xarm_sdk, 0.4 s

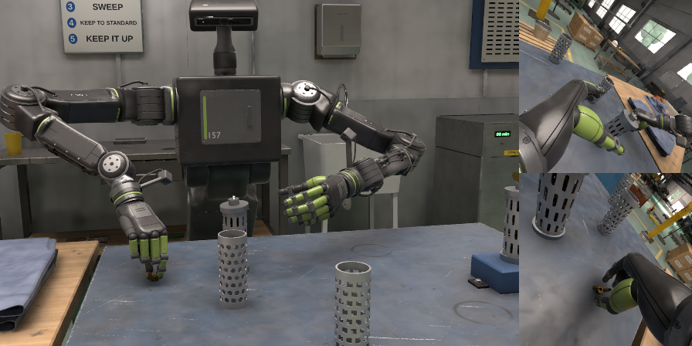R 461 -228 23, 6 3 -100, 90 43 6, 15, tips 15 25 125, 15 68 126, 6 43 74, -10 40 66, -21 39 60. L 464 46 151, -17 -96 -20, -98 18 1, 96, tips 15 12 123, 21 -106 124, 4 -106 125, -13 -107 122, -28 -104 102. Base. Camera 1477 -245 394, -96 22 -18, 23 97 -1
right.set_servo_cartesian([461.0, -228.0, 23.5, 176.5, 0.1, 115.5])
right.set_gripper_position(137)
right.move_thumb(15.2, 25.4, 124.7)
right.move_index(15.2, 68.3, 125.5)
right.move_middle(6.5, 43.4, 74.5)
right.move_ring(-9.8, 40.0, 66.1)
right.move_little(-21.3, 38.9, 59.9)
left.set_servo_cartesian([464.3, 46.2, 151.0, 176.4, -78.2, -96.6])
left.set_gripper_position(850)
left.move_thumb(15.1, 12.0, 123.1)
left.move_index(21.1, -105.7, 124.2)
left.move_middle(4.0, -106.2, 125.3)
left.move_ring(-12.5, -106.9, 121.5)
left.move_little(-28.1, -104.4, 102.2)
base.move(0.0, 0.0, 0.0)

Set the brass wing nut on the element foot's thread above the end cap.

right.set_servo_cartesian([460.8, -228.4, 13.5, 176.5, 0.1, 115.4])
right.set_gripper_position(139)
right.move_thumb(15.4, 25.3, 124.8)
right.move_index(15.0, 68.7, 125.7)
right.move_middle(6.3, 43.8, 74.4)
right.move_ring(-9.9, 40.3, 66.1)
right.move_little(-21.1, 39.0, 60.1)
left.set_servo_cartesian([464.3, 46.2, 150.9, 176.4, -78.2, -96.6])
base.move(0.2, 0.0, 0.0)
